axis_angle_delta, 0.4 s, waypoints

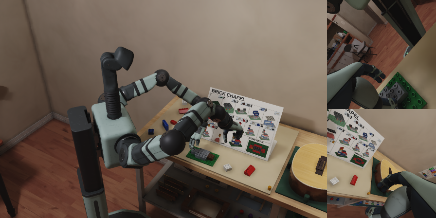R 513 -271 333, 0 0 -100, 100 8 -1, 45, tips 12 10 104, 19 68 105, 5 68 105, -8 34 55. L 473 14 74, 1 0 -100, 77 63 0, 45, tips 12 -10 104, 19 -68 105, 5 -68 105, -9 -34 53. Base. Camera -155 -1275 1335, 27 77 -58, 94 -34 -2

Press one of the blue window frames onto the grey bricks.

right position: 0.0 0.0 0.0; rotation: 0.59 0.10 0.80 0.2; gripper: 4.5; thumb: 0.0 0.0 0.0; index: 0.0 0.1 0.0; middle: 0.0 0.1 0.0; ring: 0.0 0.0 -0.1
left position: 0.0 0.0 1.2; rotation: 0.50 0.84 0.19 0.7; gripper: 4.5; thumb: 0.0 -0.1 0.0; index: 0.0 0.1 0.0; middle: 0.1 0.0 0.0; ring: 0.0 0.1 0.3
base: 0.0 0.0 0.0
